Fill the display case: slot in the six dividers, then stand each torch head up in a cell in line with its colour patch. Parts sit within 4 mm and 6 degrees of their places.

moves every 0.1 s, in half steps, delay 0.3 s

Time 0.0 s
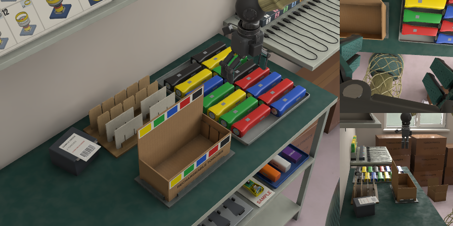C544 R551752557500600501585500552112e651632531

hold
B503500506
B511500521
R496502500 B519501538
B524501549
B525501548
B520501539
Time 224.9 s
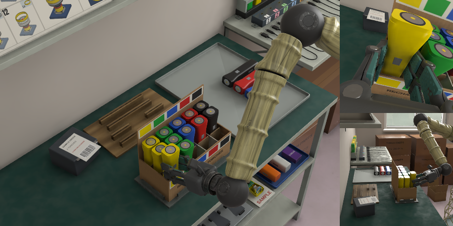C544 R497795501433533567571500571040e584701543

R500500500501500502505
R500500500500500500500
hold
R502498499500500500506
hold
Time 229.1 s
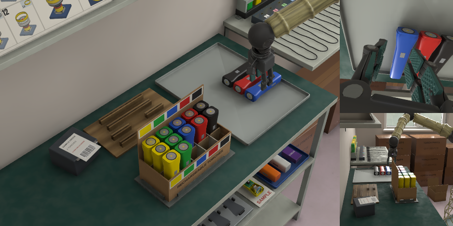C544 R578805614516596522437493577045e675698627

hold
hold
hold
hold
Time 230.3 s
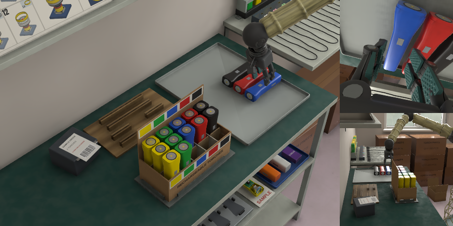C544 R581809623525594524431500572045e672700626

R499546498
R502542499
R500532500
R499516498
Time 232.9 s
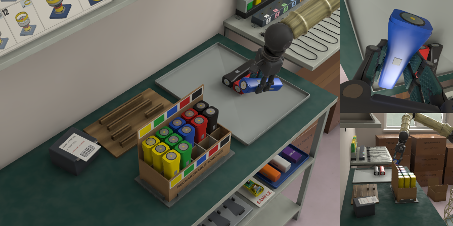C544 R571790589485596522467474591040e681694626

R463450398499530546500e439460464
R459456399498530544500e421460455
R450466407498530544500e399466444
R439476412501532545500e379472436
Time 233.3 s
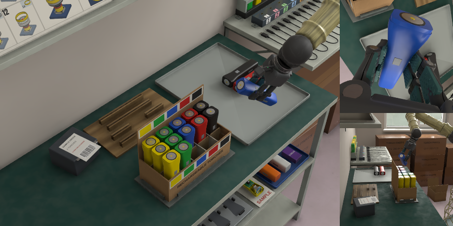C544 R564778566459587528498468595040e675686621

R429488419501532545500
R420498424499530546500
R411506431499530546500
R404514435501530545500e356530403
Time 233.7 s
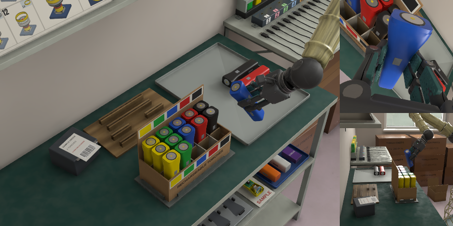C544 R554770546441570539530474592040e653678609

R402520440501530545500e361546401
R408520444501528542500e378550403
R432514459501520533500
R458508475500514522500
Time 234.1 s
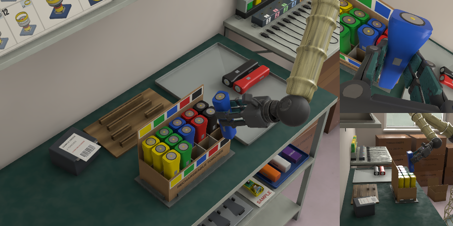C544 R535771530431549554556489582040e623680589

R481502489
hold
hold
hold
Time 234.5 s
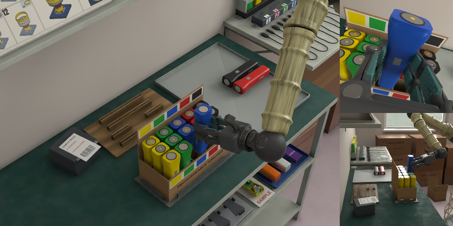C544 R520774521431532565570505571040e604688572

hold
hold
R499500503
hold
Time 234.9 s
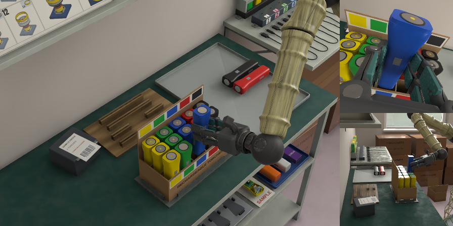C544 R519775520431531565570506571040e603689571

hold
hold
R496504505501500502500
R491510509
R493516508
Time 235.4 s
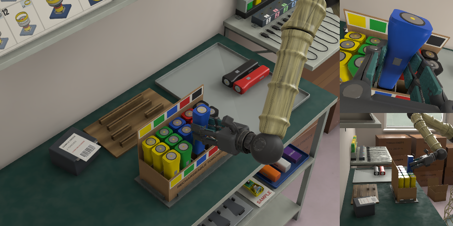C544 R519775521431531565570506571040e603689572

R498516501
R504514495
R508512494
R504522495
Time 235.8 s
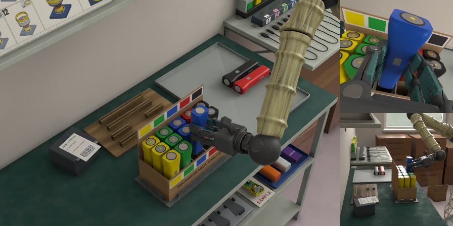C544 R518777522431531566570506571040e602690572

R498532501499500498500
R495546503500500496500e484532499
R494556501499500494500
R494560496504500494500
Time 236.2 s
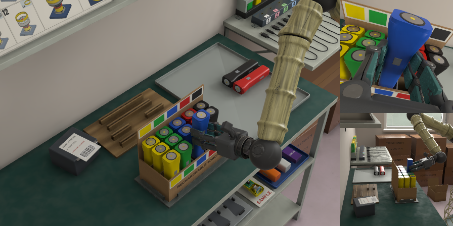C544 R519782521431531566570506571040e601692571

R494552492506500495500
R496530493504500495500
hold
hold
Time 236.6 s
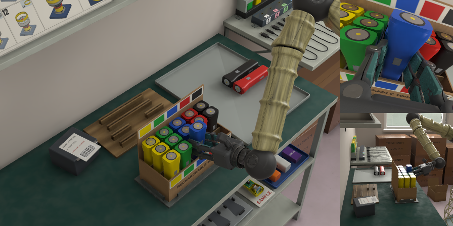C544 R517793521432533566570502571040e597699569

hold
hold
hold
hold
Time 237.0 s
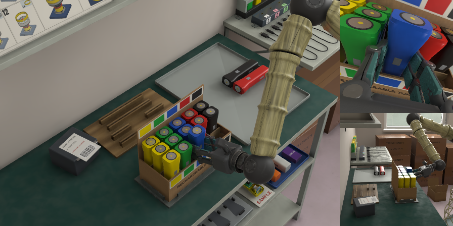C544 R517796521433533567570500571040e595701567

R501500497
hold
hold
hold
R500498500500500500510
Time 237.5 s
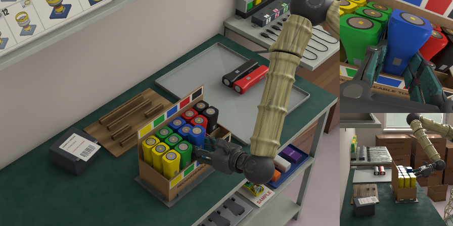C544 R517796521433533567570500571040e594701567

R500498500500500500505
hold
hold
hold
hold
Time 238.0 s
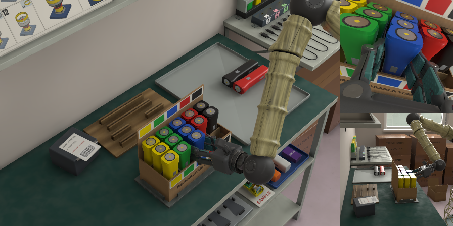C544 R517796521433533567570500571050e594701567

R499500498500500500510
R499500498500500500505
hold
hold
hold
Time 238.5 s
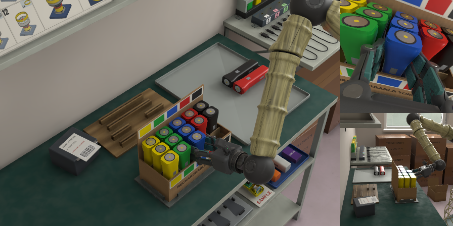C544 R517796521433533566570500571056e594701567

hold
hold
R505484497
R511468495e511484508
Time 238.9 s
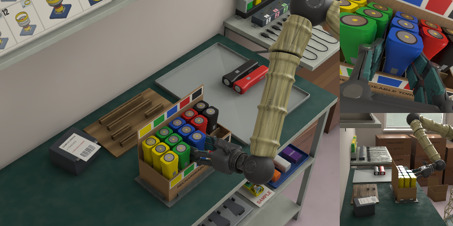C544 R517796521433533566570500571054e594701567

R514454493
R515448490
R513442486
R517442485
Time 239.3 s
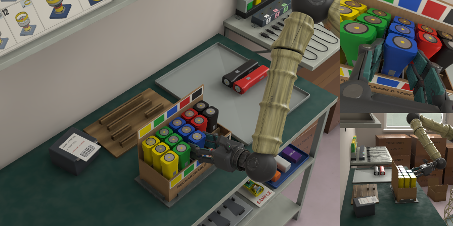C544 R518792520433533566570500571054e596699567

R529444490501498497500e526464511
R540450500500494491500
R558464526500486478500
R572476557500478469500
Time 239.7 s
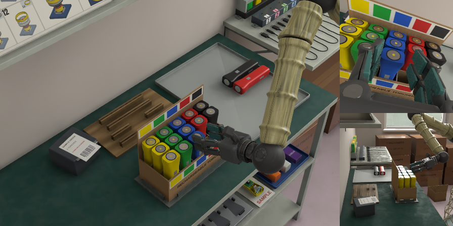C544 R522779517433533566570500571054e599691568

R580484580498474461500e627464617
R581490591498470456500e645478624
R574496595499470455500e653488617
R568502598499470455500e652500604
